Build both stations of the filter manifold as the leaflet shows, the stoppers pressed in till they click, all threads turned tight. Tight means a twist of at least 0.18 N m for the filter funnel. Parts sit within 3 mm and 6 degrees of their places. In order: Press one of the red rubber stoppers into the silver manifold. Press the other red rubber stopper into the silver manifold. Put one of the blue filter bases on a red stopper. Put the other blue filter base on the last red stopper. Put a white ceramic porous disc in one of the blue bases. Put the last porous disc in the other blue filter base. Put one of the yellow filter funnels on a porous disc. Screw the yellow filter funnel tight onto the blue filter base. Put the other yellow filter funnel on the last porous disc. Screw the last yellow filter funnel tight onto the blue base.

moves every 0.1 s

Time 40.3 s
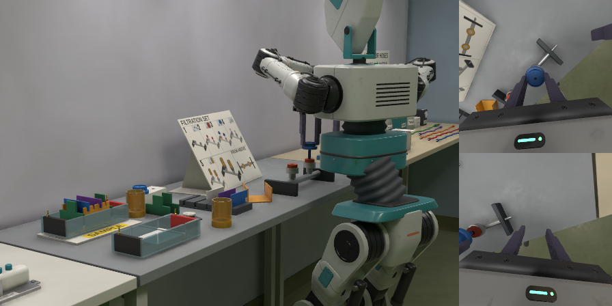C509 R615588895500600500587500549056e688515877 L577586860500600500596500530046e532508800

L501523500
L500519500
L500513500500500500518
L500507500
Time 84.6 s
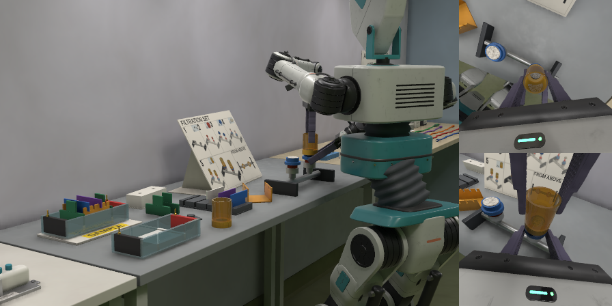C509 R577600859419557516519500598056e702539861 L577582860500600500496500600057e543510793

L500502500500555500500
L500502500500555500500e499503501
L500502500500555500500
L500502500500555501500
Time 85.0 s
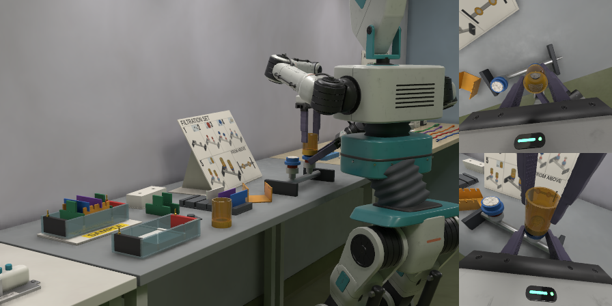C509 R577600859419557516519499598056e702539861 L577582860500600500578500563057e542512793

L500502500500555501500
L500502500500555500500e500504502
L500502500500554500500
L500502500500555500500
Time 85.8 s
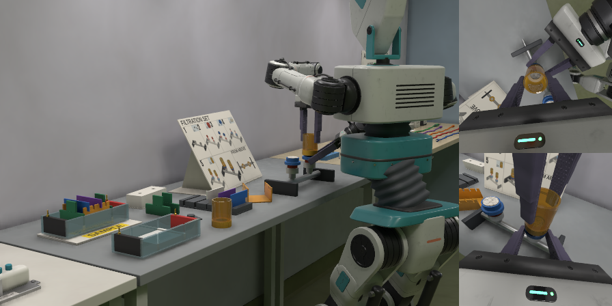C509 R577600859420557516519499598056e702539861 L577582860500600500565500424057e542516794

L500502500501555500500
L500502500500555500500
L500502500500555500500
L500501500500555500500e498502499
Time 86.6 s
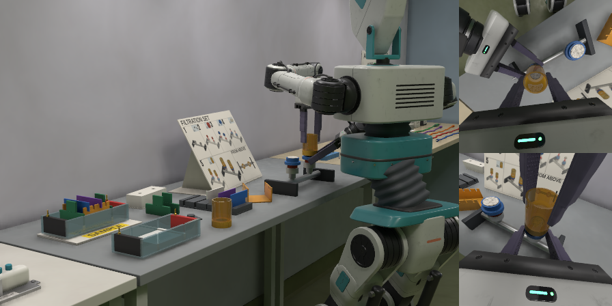C509 R577600859420557516519499598056e702539861 L577582859499600500419500441057e541518794

L500501500499554500500
L500502501499551500512
L500502500500532500500
hold
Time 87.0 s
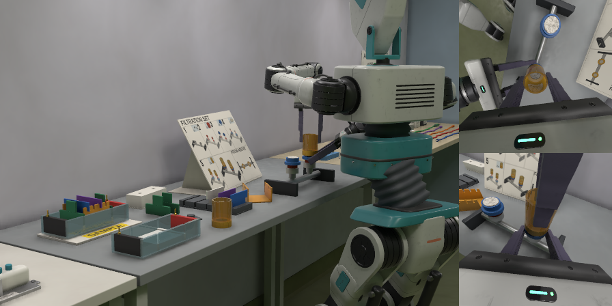C509 R577600859419557516519500598056e702539861 L577582859499600501401499516057e541520794

hold
hold
hold
hold
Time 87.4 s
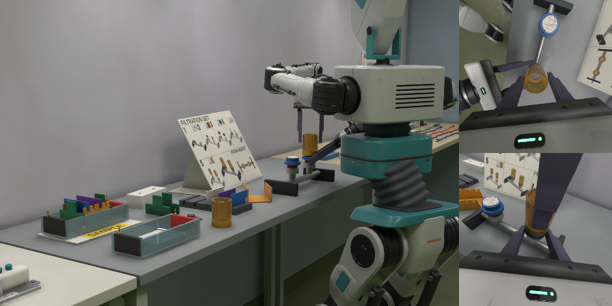C509 R577600859419557516519499598056e702539861 L577583859500600500401500517069e541520794

hold
L500499501500496500500e501496500
L500499501500477500500e501496500
L500500500500456500500
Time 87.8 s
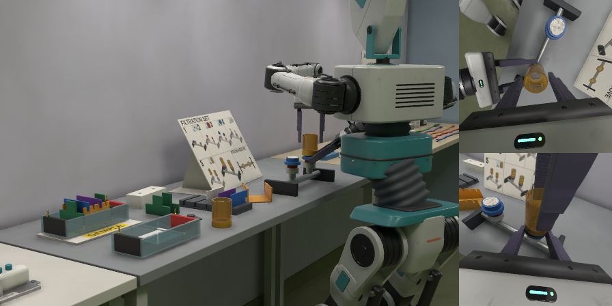C509 R577600859419557516519499598056e702539861 L577582860500600500400500502069e541519794

L500501500500447500500e501498500
L500500500500445500500
L499500500500444500500
L500500500500445500500e500495498
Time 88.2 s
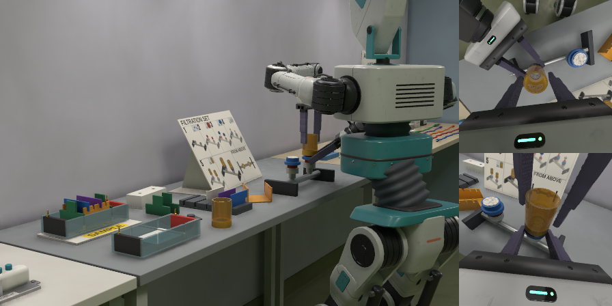C509 R577600859419557516519499598056e702539861 L577583859500600500439500421069e541519794

L500500500500445500500
L500500501500445500500
L500500500500445500500
L500500500501445500500e499495499
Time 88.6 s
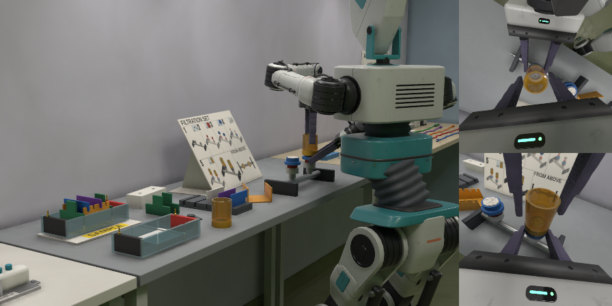C509 R577600859419557516519499598056e702539861 L577583859500600500517500402069e541518794

L500500500501445500500
L499500500500445500500
L500501500500445500500e502496500
L500500500500445500500
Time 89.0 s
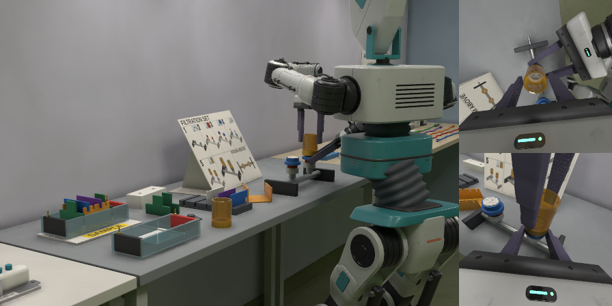C509 R577600859419557516519499598056e702539861 L577583860499600500585501447069e541516794

L500499500500445500500
L500500500500445499500e501495500
L500501500500445500500
L500500500500448500485
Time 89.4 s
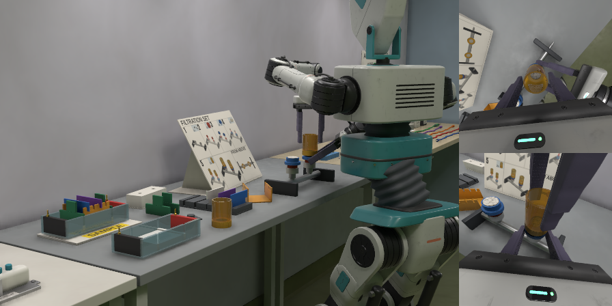C509 R577600859419557516519499598056e702539861 L577583859499600500598501518069e542514793

L501500500500468500500
L500500501500489500500
hold
L500500500
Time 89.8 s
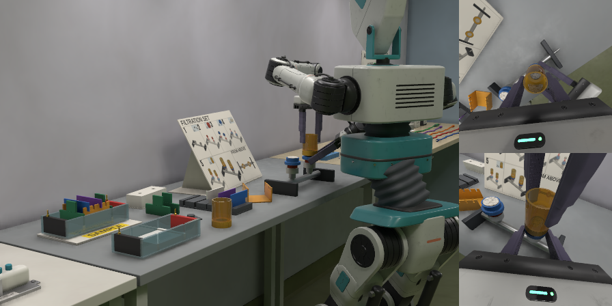C509 R577600859419557516519500598056e702539861 L577582860499600500589501545057e542514794

hold
L500500500500504500500
L500500500500524500496e499499499
L500500500500544500500
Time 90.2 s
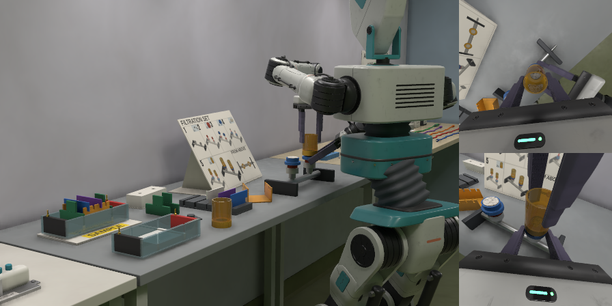C509 R577600859419557516519499598056e702539861 L577583860499600500595501531057e542514794

L500500500500553500500
L500500500500555500500e498504500
L500500500500555500500
L500500500499555500500e500503500
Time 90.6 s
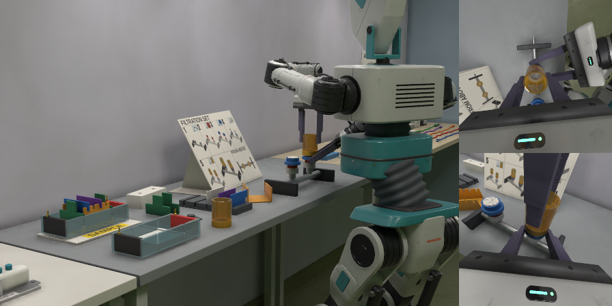C509 R577600859419557516519499598056e702539861 L577583860500600500587501451057e541516794

L500500500499555500500
L500500500500555500500
L500500500500555500500e499503500
L499500500499555500500
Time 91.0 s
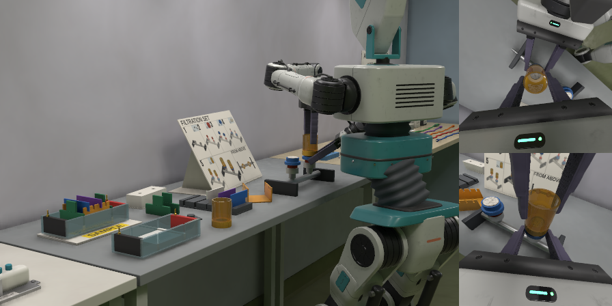C509 R577600859419557516519499598056e702539861 L577583860500600500522500403057e541517794

L499500500499555500500e501500500
L499500500500555500500
L500500500500555500500
L500500500500555501500
